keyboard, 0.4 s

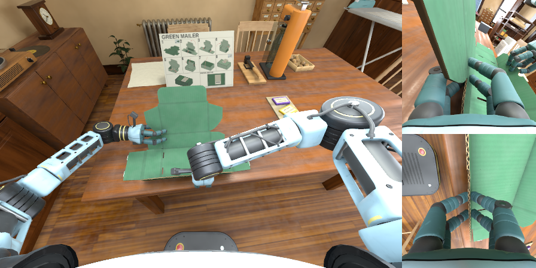R 4 509 213, -2 96 26, -7 -26 96, 0, tips 18 -4 128, 19 8 129, -19 9 128, -19 -4 127. L -156 490 383, 97 21 12, 20 -41 -89, 0, tips 19 3 129, 19 -8 131, -19 -7 129, -19 6 130. Base. Head 0 52. Camera 558, 0 79 62, 100 0 0

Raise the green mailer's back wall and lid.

R> d19 i3 e2 L> d25 r4 s12 i15 e6
